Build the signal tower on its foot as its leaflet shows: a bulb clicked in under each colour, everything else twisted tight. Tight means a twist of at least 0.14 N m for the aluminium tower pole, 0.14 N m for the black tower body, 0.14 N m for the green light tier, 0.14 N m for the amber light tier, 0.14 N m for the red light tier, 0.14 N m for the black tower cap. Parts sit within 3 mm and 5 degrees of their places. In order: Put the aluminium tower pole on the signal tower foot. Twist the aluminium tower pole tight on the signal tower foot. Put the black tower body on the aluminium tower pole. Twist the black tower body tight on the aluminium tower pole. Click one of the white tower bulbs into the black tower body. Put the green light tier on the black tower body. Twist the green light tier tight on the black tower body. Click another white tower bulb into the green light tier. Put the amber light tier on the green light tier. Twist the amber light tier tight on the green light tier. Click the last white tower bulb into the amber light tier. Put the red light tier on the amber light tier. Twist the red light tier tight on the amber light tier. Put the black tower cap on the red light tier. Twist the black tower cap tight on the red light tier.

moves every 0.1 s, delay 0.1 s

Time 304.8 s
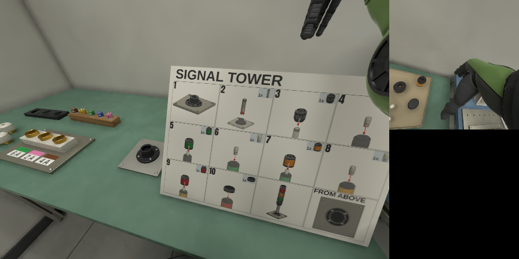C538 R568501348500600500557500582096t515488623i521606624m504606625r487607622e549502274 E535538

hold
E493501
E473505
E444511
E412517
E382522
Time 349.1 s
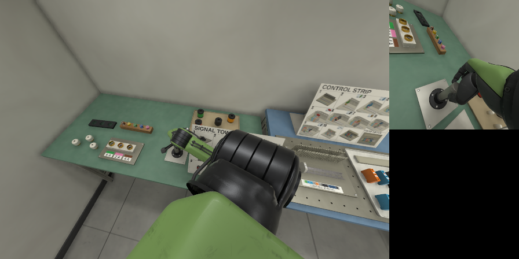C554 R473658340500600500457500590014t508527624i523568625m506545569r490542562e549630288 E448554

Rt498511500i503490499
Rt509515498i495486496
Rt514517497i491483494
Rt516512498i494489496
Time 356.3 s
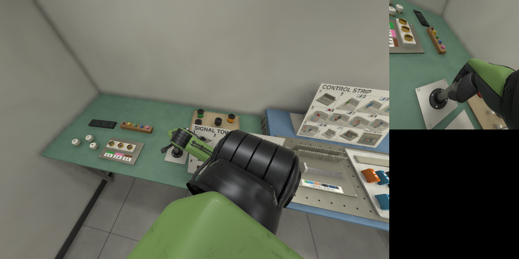C554 R473658340500600500457500590008t515531624i515564625m506544571r490540563e549630288 E448554

Rm500500497
Ri502485495m500500497r500500497
Rm500500497r500501497
Rm500500497
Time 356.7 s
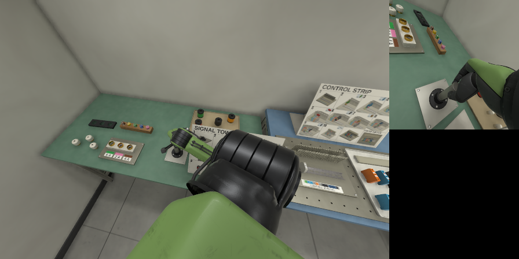C554 R473658340500600500457500590008t515531624i515564625m507544567r490541559e549630288 E448554

Rm500500497r500501497
Rm500500497r500501498
hold
hold
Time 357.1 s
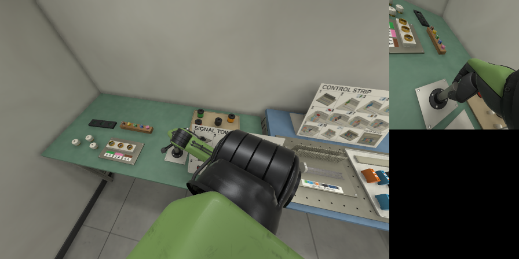C554 R473658340500600500457500590009t515530624i515564625m507544563r490543556e549630288 E448554

Rm500501499r500501499
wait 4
Rt501514496i502487496m500500501r500500501
Rt500499500i500501500m500500502r500499502
Rt499495500i500505500m500500503
Rt495496500i505504500r500499502
Rt489500500i510500500m500500503r500500502
Rt486505500i514495500r500500502
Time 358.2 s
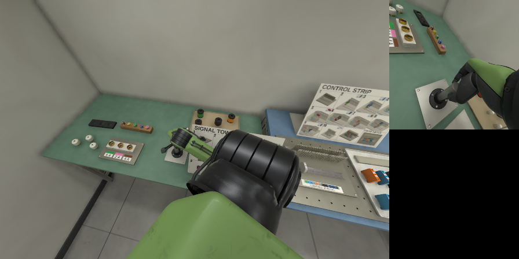C554 R473658340500600500457500590015t513527624i518568625m507545566r490542558e549630288 E448554

Rt488507500i512493500r500500502
Rt497510500i504491499m500500501
Rt507514499i496487497m500500501
Rt513517497i491483494r500500501
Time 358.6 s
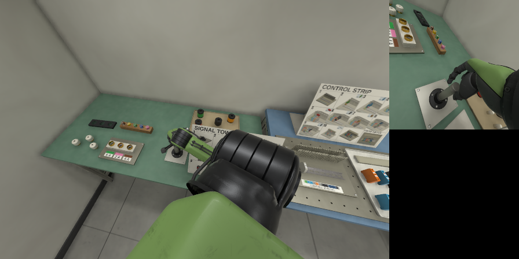C554 R473658340500600500457500590000t502536625i529558624m507545568r490542560e549630288 E448554

Rt515511498i493488496m500500501
Rt514510498
Ri495489495
Rt514513496m500500501
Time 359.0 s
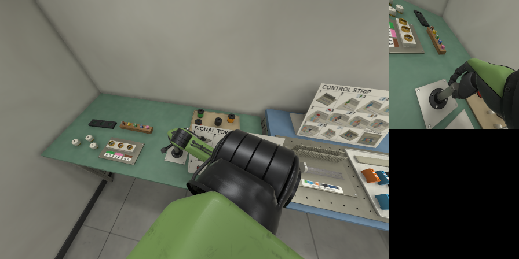C554 R473658340500600500457500590002t505534625i525559625m507545569r490542561e549630288 E448554

R500500500t514514495i495487494
Rt514516494i495486494r500500501
Ri494486494
Rt512518494
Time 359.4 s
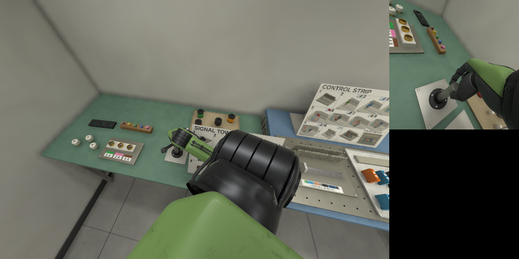C554 R473658340500600500457500590007t510531625i521562625m507545570r490542561e549630288 E448554

Rt511520493
Rt502500499i498501500
Rt500497499i499504500
Rt499496499i499505500
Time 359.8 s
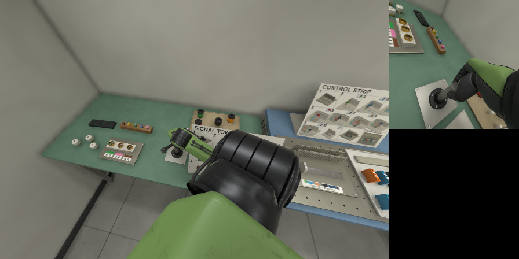C554 R473658340500600500457500590011t516529625i516565625m507545570r490542562e549630288 E448554

Rt496497500i502503500
Rt491500500i508500500
Rt487504500i513496500
Rt487507500i513494500
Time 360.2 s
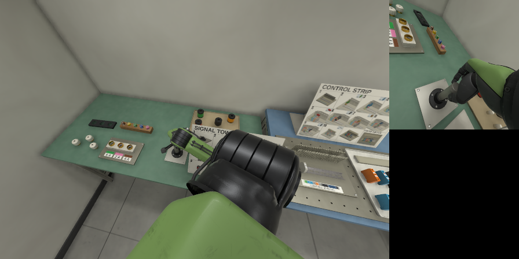C554 R473658340500600500457500590014t508527625i523567625m507545570r490542562e549630288 E448554

Rt493508500i507493500
Rt503512499i499489498
Rt511516498i493484495
Rt514518497i492483494
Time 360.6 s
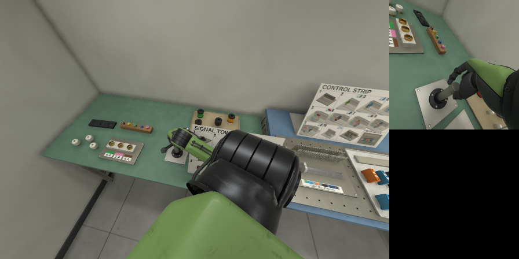C554 R473658340500600500457500590001t502535625i528557624m507545570r490542562e549630288 E448554

Rt515512498i494488495
Ri494489495
Rt515513497
Rt515514495i494488494
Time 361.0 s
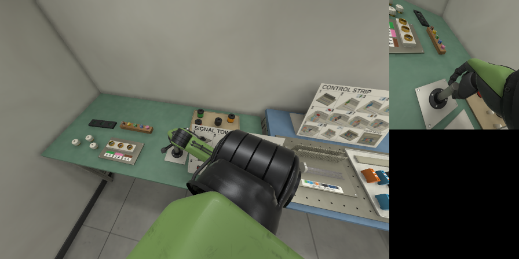C554 R473658340500600500457500590004t505533625i526559625m507545570r490542562e549630288 E448554

Rt514516495i494487494
Rt514517494i494486494
hold
Rt511520493i498484494
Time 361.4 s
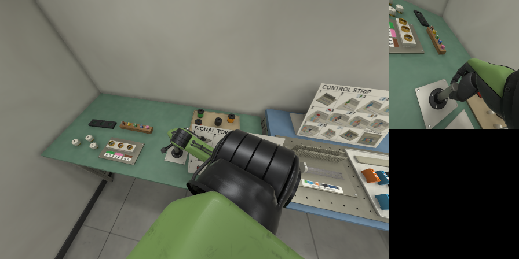C554 R473658340500600500457500590009t512530625i518563625m507545570r490542562e549630288 E448554

hold
Rt502499499i498503500
Rt501496499i499505500
Rt499496499i500505500
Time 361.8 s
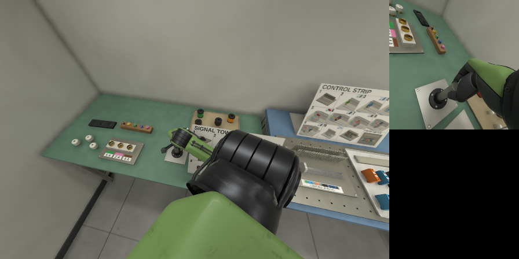C554 R473658340500600500457500590011t515529625i516565625m507545570r490542562e549630288 E448554

Rt494498500i505502500
Rt488502500i511498500
Rt486506500i514494500
Rt489508500i510493500
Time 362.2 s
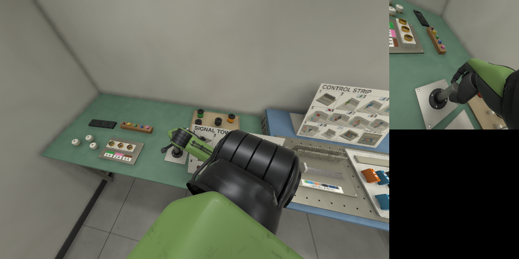C554 R473658340500600500457500590012t505528624i526566625m507545570r490542562e549630288 E448554

Rt498510500i502491499
Rt509515498i495486496
Rt514517497i492483494
Rt516512499i494488496
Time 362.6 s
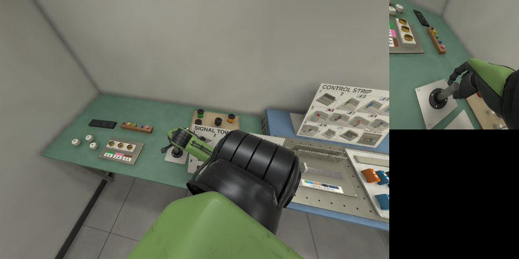C554 R473658340500600500457500590000t502536624i528557624m507545570r490542562e549630288 E448554

Rt515511498
Rt515512497i494488495
Rt515514496i494487494
Rt514515495
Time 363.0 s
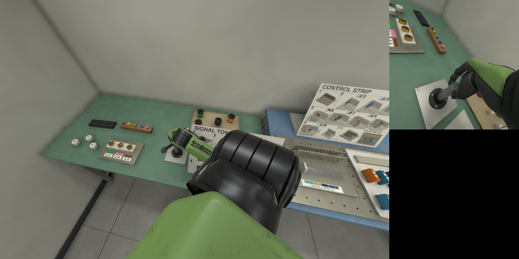C554 R473658340500600500457500590005t506532625i525560625m507545570r490542562e549630288 E448554

Rt514517494i495486493
Rt513518493i495485493
Rt512519493
Rt511520493i497483494
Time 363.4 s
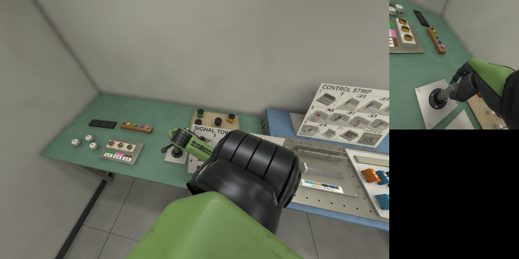C554 R473658340500600500457500590008t511530625i520562625m507545570r490542562e549630288 E448554

Rt503500500i497502500
Rt502497499i498505500
Rt500496500i500505500
Rt496498500i503503500
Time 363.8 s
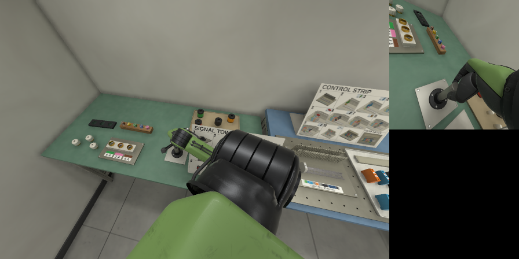C554 R473658340500600500457500590013t515527624i515567625m507545570r490542562e549630288 E448554

Rt490500500i509500500
Rt486505500i513495500
Rt487507500i513493500
Rt495509499i506492499
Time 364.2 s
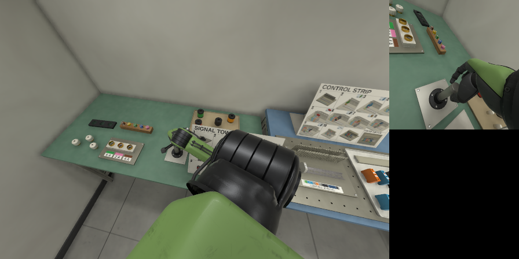C554 R473658340500600500457500590010t502530625i528564625m507545570r490542562e549630288 E448554

Rt505513499i497488498
Rt513517497i492484495
Rt516512499i493487496
hold
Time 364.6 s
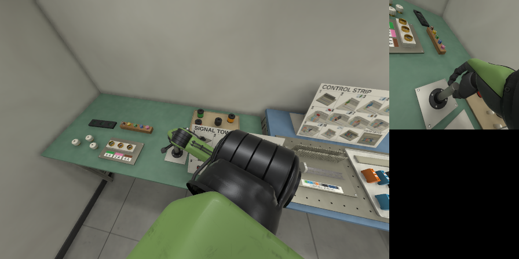C554 R473658340500600500457500590000t503537625i527557625m507545570r490542562e549630288 E448554

Rt514511497i494489495
Rt514512496
Rt514514495i494487494
Rt514516495i495486494
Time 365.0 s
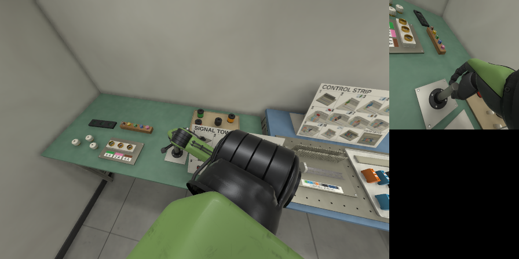C554 R473658340500600500457500590005t507532625i524560625m507545570r490542562e549630288 E448554

Rt513517494i495485494
Rt512519493
Rt511520493
Rt504500499i498501499
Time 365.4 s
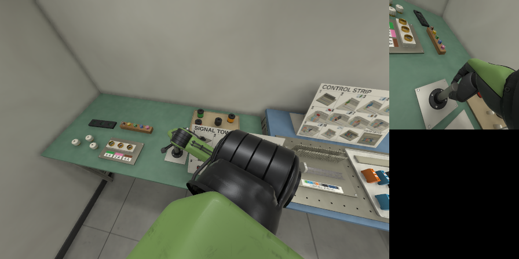C554 R473658340500600500457500590009t513530625i517563625m507545570r490542562e549630288 E448554

Rt502498500i498503500
Rt501496500i498505500
Rt499497500i501503500
Rt494499500i507501500
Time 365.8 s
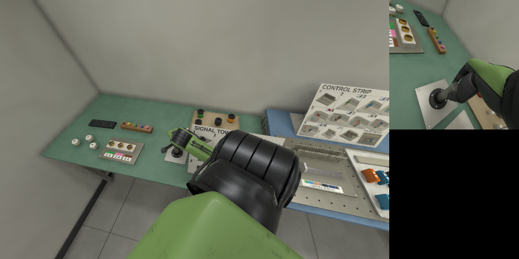C554 R473658340500600500457500590014t515527625i515568625m507545570r490542562e549630288 E448554

Rt488503500i512497500
Rt486507500i514494500
Rt491508499i509493499
Rt500511499i500490498
